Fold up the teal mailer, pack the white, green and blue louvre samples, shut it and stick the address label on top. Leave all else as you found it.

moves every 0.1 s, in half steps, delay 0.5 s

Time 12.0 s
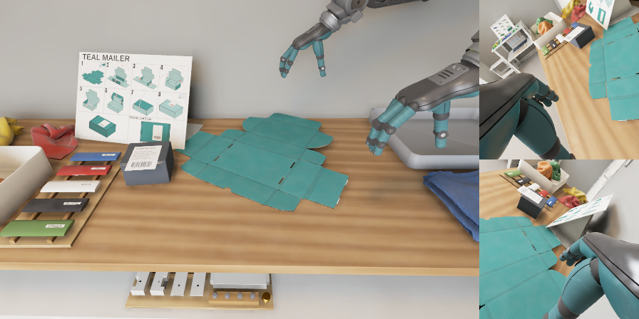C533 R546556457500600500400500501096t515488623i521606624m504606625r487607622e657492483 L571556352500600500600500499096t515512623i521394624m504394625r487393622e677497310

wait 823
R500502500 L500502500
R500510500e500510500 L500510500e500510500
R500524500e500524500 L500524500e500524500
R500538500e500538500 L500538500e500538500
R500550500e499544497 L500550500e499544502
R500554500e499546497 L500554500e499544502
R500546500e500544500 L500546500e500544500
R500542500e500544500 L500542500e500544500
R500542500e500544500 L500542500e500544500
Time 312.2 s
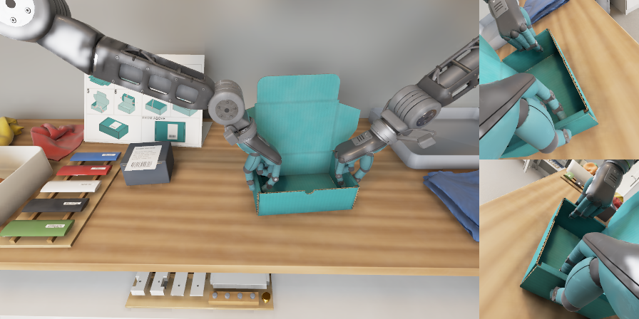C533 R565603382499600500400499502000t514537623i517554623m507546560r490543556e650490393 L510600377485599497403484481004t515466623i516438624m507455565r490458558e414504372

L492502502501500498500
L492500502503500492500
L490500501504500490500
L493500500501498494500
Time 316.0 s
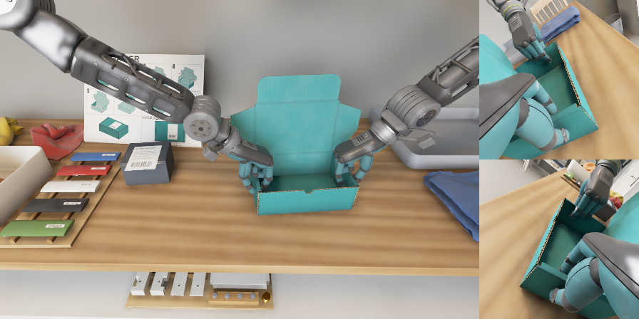C533 R565603382499600500400499502002t514533624i517555624m507546559r490543556e650490392 L510603377504600501402504481000t515464624i517446623m507454562r490457555e411502371

R506500501m499501517r500499504
R505502503m499502515
R503502502m499504513
R502502504m499504512r500500501
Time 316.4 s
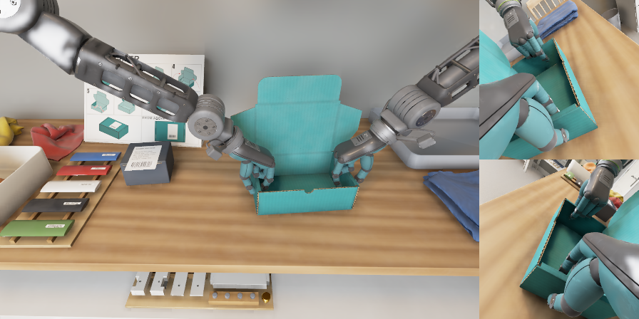C533 R565603382499600500400499502013t514526624i516565624m507543563r490541562e650489393 L510603377501600500402501481000t514464624i517446623m507454560r490457555e412503372

R501504503m499505510
hold
hold
R498484503500502507500i499500500m500503507 L494526501
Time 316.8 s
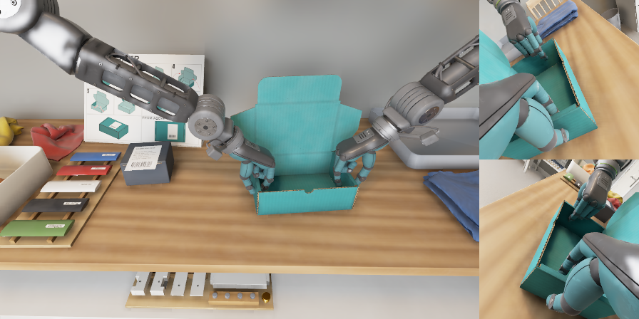C533 R566601382499600500400499502012t515527625i515566625m506542574r490540565e651488393 L510603377501600500402501481000t514464624i517446623m507454560r490457555e412503372

R500464504500504514500 L494528501
R507452504500504519500m500499501
R512450507501504522500m500498493 L493528500
R517454511502506523500t500501500m500498492 L493528500
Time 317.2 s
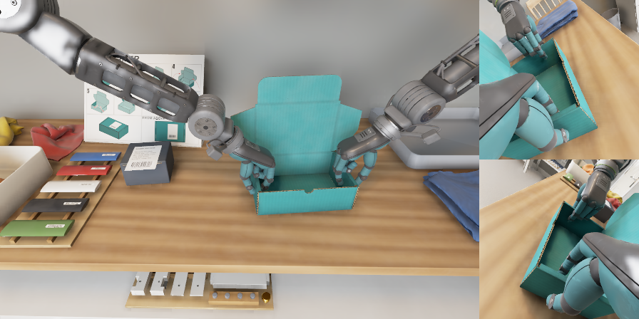C533 R566601382499600500400499502013t515527625i515566625m506543577r490540566e652487393 L510603377500600500402501481000t514464624i517446623m507454560r490457555e412503372

R530466523504510528500m500499493
R542480538506512532500t500502500i500498500
R549486547508514533500t500501500i500499500
R549488549507514535500t500502500i500498500
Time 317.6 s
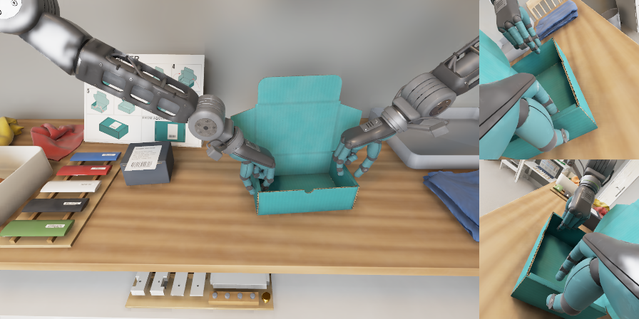C533 R566592383486599500401486505013t515527625i515566625m506545581r490540566e654478383 L510603377501600500402501481000t514465624i517446623m507454560r490457555e412503371

R549490549507514535500t500501500i500499500
R547490553507514535500t500501500i500499500
R543490555507514535500t500501500
R536492563506512532500i500499500
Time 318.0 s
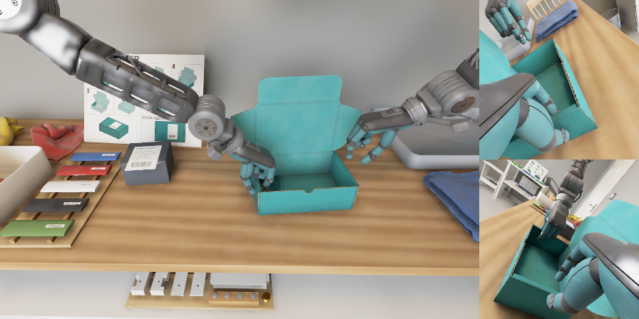C533 R572586390465593505407464512011t515528625i515565625m506544574r490540566e651471369 L510603377501600500402501481000t514465624i517446623m507454560r490457555e412503372

R517496567503508521500t501507498i501494498m500500499r500500499
R499498570503504511500t500505500i501495500m501500500r500501500
R482498559t500504500m500500501r500501500
R470500540m500500501r500500501
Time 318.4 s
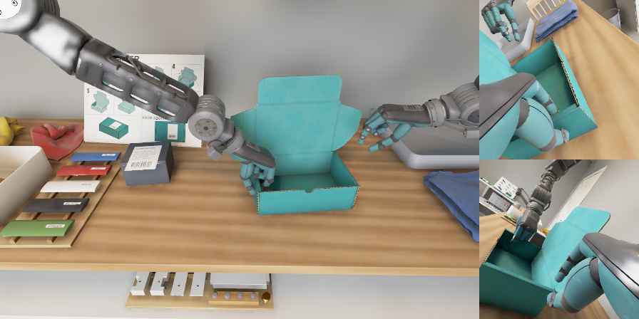C533 R581583401443581514421442518009t515530625i515564625m506543574r490540566e648475368 L510604377501600500402501481000t514465624i517446623m507454560r490457555e412503371

R456500515t500504500i500496500
R449500494500504500500i500495500
R464500471500512500500t500504500i500495500
R482500453500520500500t500504500i501495500
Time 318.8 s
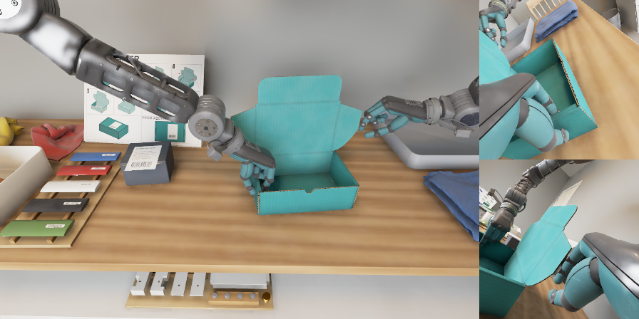C533 R581582415435574518428433519002t515535624i516559625m507543574r490541566e647482373 L510604377501600500402501481000t514465624i517446623m507454560r490457555e412503371

R496500446500526500500t500504500i501496500
R497500444500530500500
R491500447500534500500t501507498i501492497m500500499r500500499
R478500449500536500500t502515495i502484494m500500497r500500497
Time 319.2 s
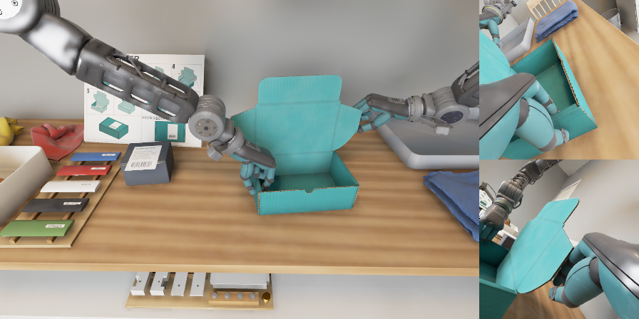C533 R572582414436574520429433522000t515538624i516555626m506543575r490540567e644483370 L510604377501600500402501481000t514465624i517446623m507454560r490457555e412503371

R465500457500538500500t503522491i504478490e449490449
R456500465501538498500m500500497r500500497e465496469
R451500477501538498500t503519492i504482492m500500497r500500497e465502476
R447500486498536499500t504521491i504480491m500500497r500500497e456506473
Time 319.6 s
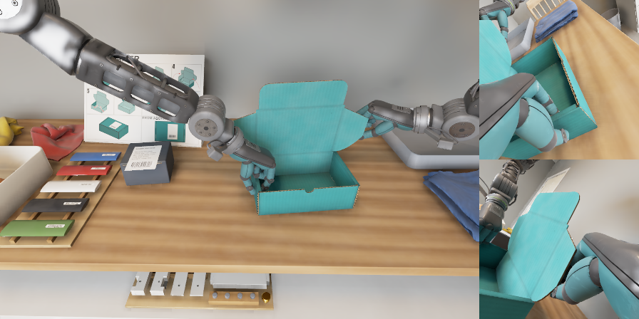C533 R571582404441574533435433536000t514540625i517552626m506543575r490540566e636480357 L510604377501600500402501481000t514465624i517446623m507454560r490457555e412503371

R448500501498536499500m500500497r500500497e442510469
R450502516500538500500m500500497r500500497e430512468
R454500528502538501500t503512496i502489496m500500497e424512471
R459500536500536500500t502510497i501493497m500501498r500501499e426510475
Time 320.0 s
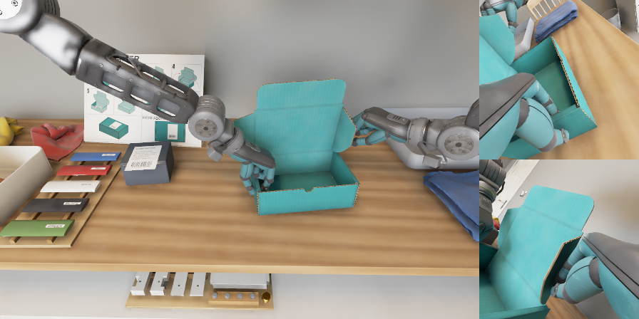C533 R564581398453574548447433552000t513541624i517550625m506544571r490540563e627479349 L510604377501600500402501481000t514465624i517446623m507454559r490457555e412503371

R470500538500530500500t502508498i501494498m500501500r500501500e443512486
R480500528501522498500t501502500i500502501m500500502r500501502e467512496
R497500498501506498500i500503501m500499504r500500504
R505500465500490500500t501503499i500504501m500499504r500499504
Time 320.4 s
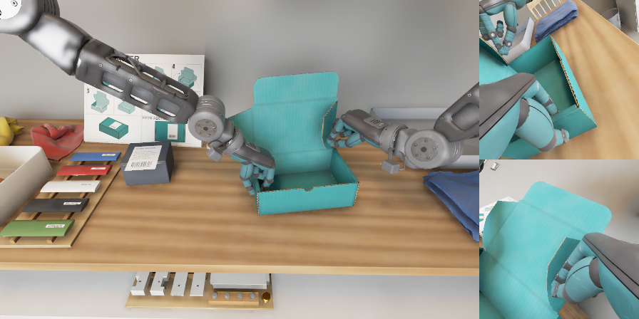C533 R554582400467574558463433565000t513541624i517549625m506544567r490540559e613481342 L510604377501600500402501481000t514465624i517446623m507454559r490457555e412503371

R510504450495478497500t501501499i500503501m500500504r500499503
R506506449491472492500t501497499i499506501m500500504r500499503e557490514
R500510462487472490500t501494499i499509500m500500504r500500503e562492522
R497512475484474488500i499509500e556494523
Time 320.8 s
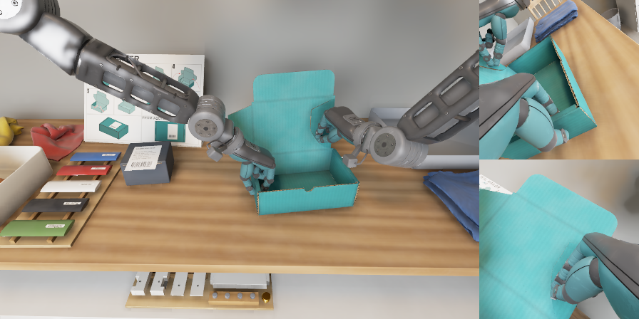C533 R550581404476575562473433570000t513539625i517550625m506544568r490541561e606482341 L510604377501600500402501481000t514465624i517446623m507454559r490457555e412503371

R492512483483476485500t500494500i499508499e546492521
R492514483482476484500t500495500i499506499e541492518
R492514483482476484500t501495500i499505500e534492517
R493512481482476484500t500494500i499506500e528494515 Lt502487496i501508497m500500502
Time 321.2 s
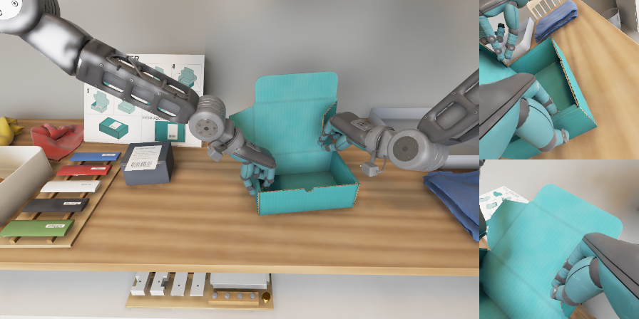C533 R551583394470579553458439567000t514537624i517555627m506543573r490540565e616480343 L510604377500600500402501481000t514465624i517447623m507454560r490457555e412503371

R493512481482476484500t500496500e523494512 L492522502t500496499i500502499m500500501e504506509
R492516483482476484500t500495500i500506500 L492520502t500501500i500499500
R492520486483476485500i500504500 L490516501t500503500i499496500m500500501
R493524489484476483500t501494500i500506500 L490512501t500505500i499494501m500500502r500500501
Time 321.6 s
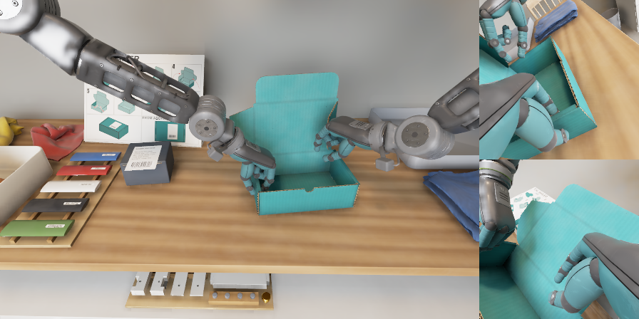C533 R549586390471588537441453565008t515530624i516563625m506543575r490540566e624479347 L510604377500600500402501481000t514465624i517446623m507454560r490457555e412503371

R494532491484474483500t500496500 L493508500t501506500i499490502m499501505r500502505
R492538495487474483500t500494500i500505500 L494506501m499502511r500501505
R495546497490472482500 L494502501t501502500i499494501m499501517r500501505
R495550497490472482500t500495500i500504500 L493502500r500501505
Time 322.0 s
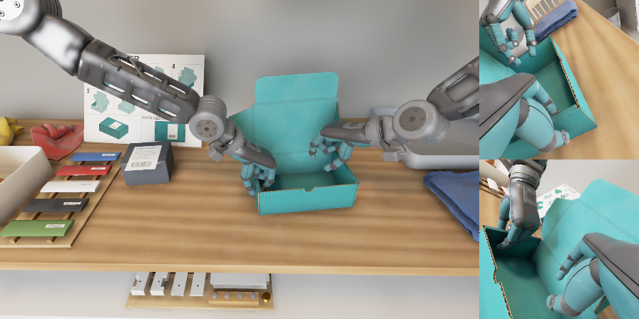C533 R547590385477595521425469559017t515525624i515570625m506543575r490541566e628478349 L510604377500600501402500481003t514468624i516445623m507454558r490457555e412503372

R497550501490472482500 L492506502m499499513r500501505
R499548502490474482500t500497500i500503500 L498508503m499498512r500501504
R502544501492480486500 L498506503m499498513
R499538502496488491500 L498506503m500497513
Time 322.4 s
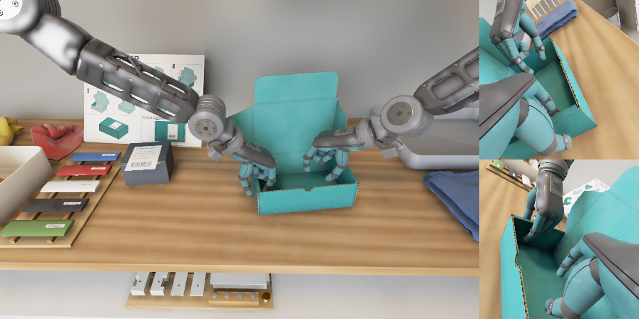C533 R546598383487599508412484545025t515519624i515575625m506543575r490541566e627483352 L510603377500600501402500481012t515473624i515435625m507457564r490458560e412503372

R502532501 L500508504m500495513
R502524501 Lm500494512
R507524500 L501510503m499494511
Ri500503501
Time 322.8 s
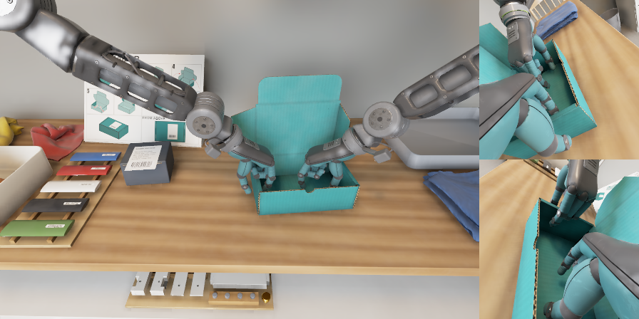C533 R546608383498600501404498529031t515515624i515579625m506543575r490541566e626492357 L509602377500600501402501481012t515473624i515433625m506458572r490459565e411502372

Rt501501501i500504501 Lm499495509
Ri500505501
Ri500506501 L499506502498500499500m499496508
R507522500499498497500 L496486502500502493500m499496507
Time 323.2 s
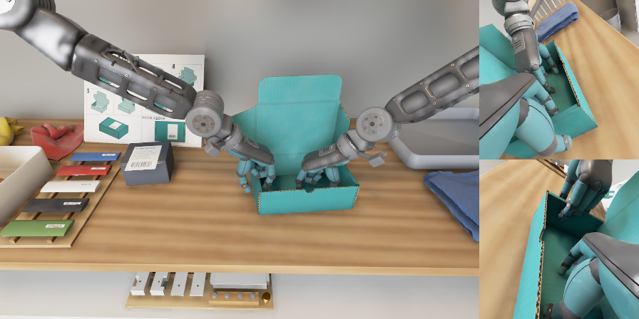C533 R545610383499600500404499527031t514514624i515576625m506543575r490541566e625494359 L509601377501600501402501481013t515473624i515433625m506457576r490460566e411501372

Ri500506501 L495464504502504485500
Ri500506501 L490440505503504476500m500501501
L483430508506500471500m500503493
Rt501499501i500506501 L471448520507494469500t501495499i501505499m500503492r500500499
L463470526508490468500t501500500i501500500r500500501
Ri500507501 L451484533510486469500t501495499i501504499m500501497r500500499
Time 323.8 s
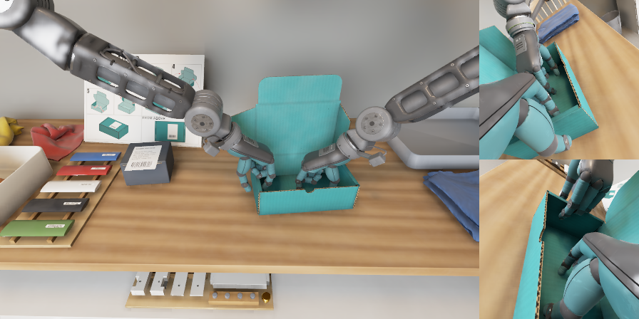C533 R546610383500600500404500526030t515515624i515578625m506543575r490541566e625494359 L509599378504600501402505482015t515473624i515434625m506454582r490460566e408499372

L444490533510484469500t500500501i499498501r500500501
Ri501508501 L445490536510482469500t500496499i500503499m500500498r500500499
Rt501498500 L445490539511482467500t499500501i499499501m500500499r500500501e515490472
L446490542513482468500t500496499i500503499r500501500
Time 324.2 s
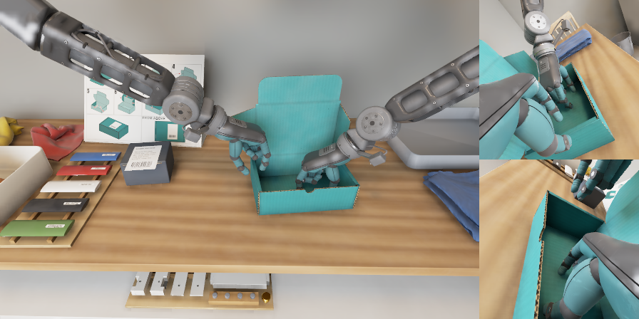C533 R546610383500600499404500526030t515515624i515578625m506543575r490541566e625494359 L506587381525597506405525481010t515471624i516437625m506456576r490460565e402488364

Rt501497500i500508500 L447492547512482470500t499499501i499500501r500500501
Ri500509500 L462494557508486476500t500497499i500503499r500500499
R503522499500500496500 L478496569505492484500t500499501i500501501r500499500
R503522499i500509501 L498498567503496492500t500499500i500501500
